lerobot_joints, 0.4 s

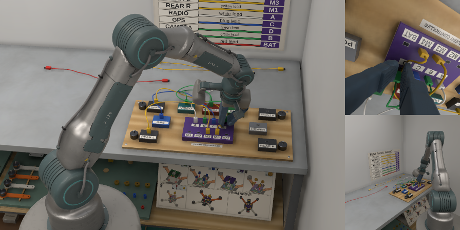R joints 71 31 100 20 49 -70, 272 -510 826, 25 5 -97, 23 97 11, 10. Torso joints 27. Base. Camera -950 -66 1964, 74 -17 -65, -24 -97 -3
{"j1.pos": 71.2, "j2.pos": 30.5, "j3.pos": 100.2, "j4.pos": 19.9, "j5.pos": 49.1, "j6.pos": -70.3, "grip.pos": 11, "t1.pos": 26.5, "forward.pos": 0.0, "left.pos": 0.0, "turn_left.pos": 0.0}

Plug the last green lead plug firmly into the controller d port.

{"j1.pos": 70.3, "j2.pos": 31.8, "j3.pos": 97.8, "j4.pos": 19.8, "j5.pos": 49.7, "j6.pos": -69.2, "grip.pos": 0, "t1.pos": 26.5, "forward.pos": 0.0, "left.pos": 0.0, "turn_left.pos": 0.0}
